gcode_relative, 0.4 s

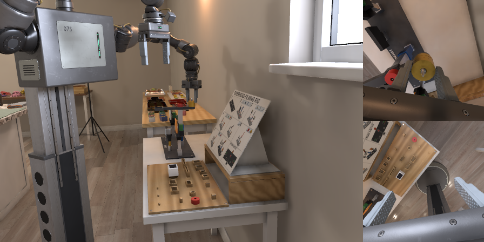R 456 28 508, 0 0 -100, 0 -100 0, 110. L 176 725 268, -2 -2 -100, 100 0 -2, 42. Base. Camera 1091 -810 512, -53 82 -20, 84 54 -4

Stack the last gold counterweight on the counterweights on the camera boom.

T2 G91 G1 X0.0 Y0.6 Z-0.5 A-0.2 B0.1 C0.0 S61.6
